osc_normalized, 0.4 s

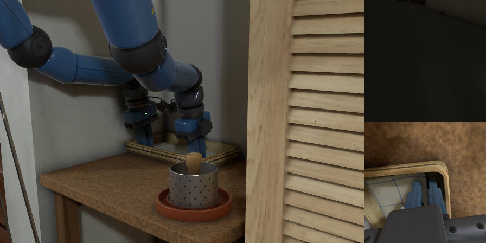R 619 -50 23, 19 -3 -98, -97 11 -19, 14. L 645 157 23, 19 -3 -98, 97 -12 19, 14. Base. Camera -269 -640 330, 80 58 -19, 58 -81 -1

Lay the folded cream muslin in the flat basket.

[-0.038, 0.004, 0.300, 0.000, 0.000, 0.000, -0.15, -0.035, 0.006, 0.305, 0.000, 0.000, 0.000, -0.15, 0.000, 0.000, 0.000]
